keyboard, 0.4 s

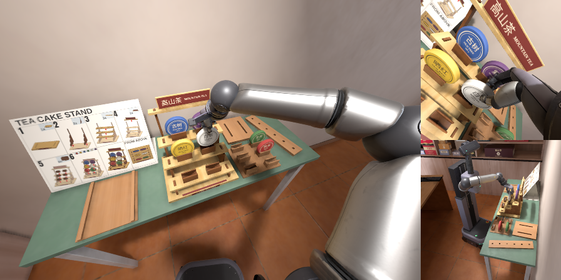R -11 334 384, 0 100 0, -36 0 93, 12, tips 12 27 104, 20 51 105, 5 51 105, -9 36 47. Base. Head -5 45. Camera 558, 0 71 71, 100 0 0

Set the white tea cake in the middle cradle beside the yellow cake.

> a1 f9 q1 x12
